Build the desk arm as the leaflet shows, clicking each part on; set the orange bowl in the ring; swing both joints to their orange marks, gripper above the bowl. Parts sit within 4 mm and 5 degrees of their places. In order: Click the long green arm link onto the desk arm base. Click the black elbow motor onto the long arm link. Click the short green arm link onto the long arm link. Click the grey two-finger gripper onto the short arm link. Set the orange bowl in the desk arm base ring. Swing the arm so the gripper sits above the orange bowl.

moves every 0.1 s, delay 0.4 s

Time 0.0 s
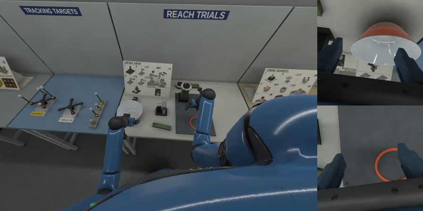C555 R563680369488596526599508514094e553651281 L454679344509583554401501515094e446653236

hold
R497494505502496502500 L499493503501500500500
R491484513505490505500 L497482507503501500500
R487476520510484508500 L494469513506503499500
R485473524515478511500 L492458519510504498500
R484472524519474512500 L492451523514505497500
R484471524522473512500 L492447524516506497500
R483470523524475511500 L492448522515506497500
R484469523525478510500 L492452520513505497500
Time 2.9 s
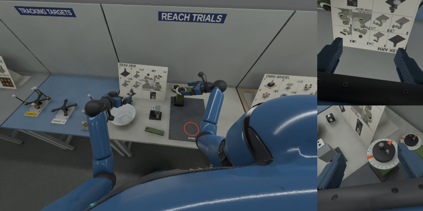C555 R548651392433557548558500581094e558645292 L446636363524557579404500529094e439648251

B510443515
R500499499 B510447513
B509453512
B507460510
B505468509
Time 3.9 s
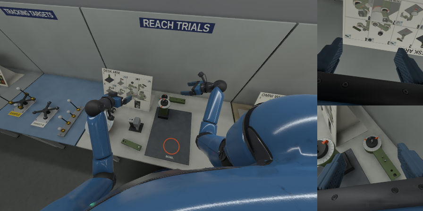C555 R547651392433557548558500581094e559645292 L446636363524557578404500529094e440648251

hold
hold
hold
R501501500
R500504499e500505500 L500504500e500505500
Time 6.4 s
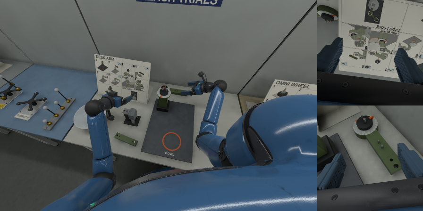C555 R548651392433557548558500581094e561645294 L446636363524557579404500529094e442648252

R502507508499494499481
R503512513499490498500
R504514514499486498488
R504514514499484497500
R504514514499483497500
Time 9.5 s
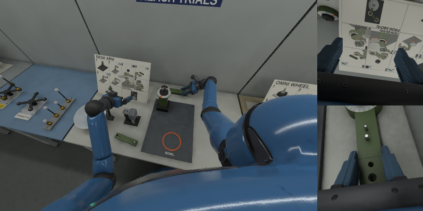C555 R546675406424563517522500598041e567626321 L446636363524557579404500529094e442649252

hold
R500500500 L500499500
R500496500e500495500 L500495500e500495500
R500488500e500486500 L500487501e500487500
R499478500e500480500 L500479500e500480501
R500471499e501479499 L500474499e500478502
R500471498501500502500e501480499 L500473498e500478503
R500475499e501479500 L500477499e500479501
R500479500500500502500e501479501 L500479500e500480500
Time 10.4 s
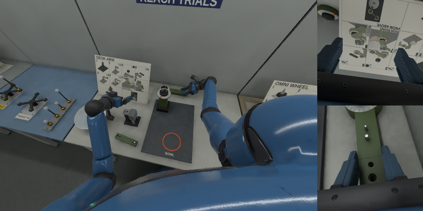C555 R546676406425564516521500598042e567626320 L446636363524557578404500529094e442648252

R500479500e501480501 L500480500e500480500
R500480500e500480500 L500481500e500480499
R500479499e500480500 L500480499e500480499
R500481499e500479500 L500483499e500481498
R500487499e501482501 L500489499e500484496
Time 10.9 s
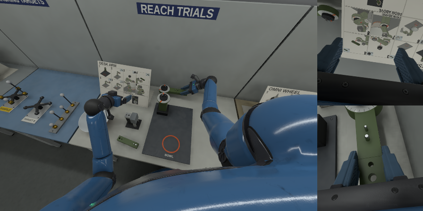C555 R546674406424563516521500598042e567626321 L446634363524557578404500529094e441648253

hold
hold
R500499500
hold
hold
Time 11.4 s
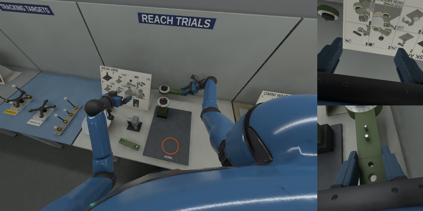C555 R546676406424563516521500598042e567626321 L446636363524557579404500529094e442648252

R501496498503500501500
R501495498505500500500
R502492496508501499500
R504487494511501498500
R507481489514502497500
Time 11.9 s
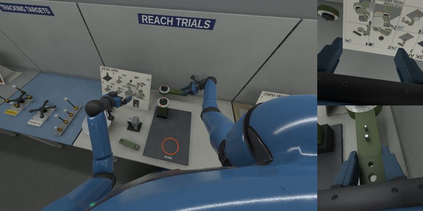C555 R546676406424563516521500598042e567626321 L446636363524557578404500529094e442648252

R508474485517503496500
R510468480518503495500
R512463478519504495500
R512460477520507497500
R512461478522509499500
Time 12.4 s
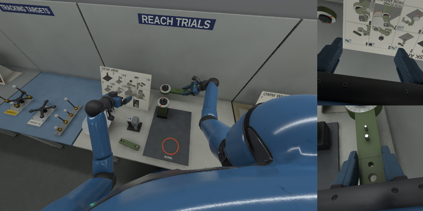C555 R549671403428563529523482596042e565635310 L446636363524557578404500529094e442648252

R510466482524512503500
R508471486525515507500
R508474488524516510500
R508475488523517511500
R509476488521518512500
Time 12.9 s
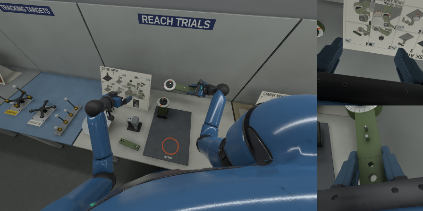C555 R555652392439553559530447579042e560648288 L446636363524557578404500529094e442648252

R509477488520519513500
R510478488518520514500
R511479488516521515500
R512479489514521515500
R512481490512520515500
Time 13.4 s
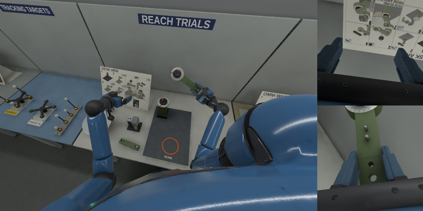C555 R560638385459511590561429536042e549653263 L446636363524557578404500529094e442648252

R513482491510519515500
R513484492508519515500
R514483492508519516500
R515481492508519517500
R517482492508520518500
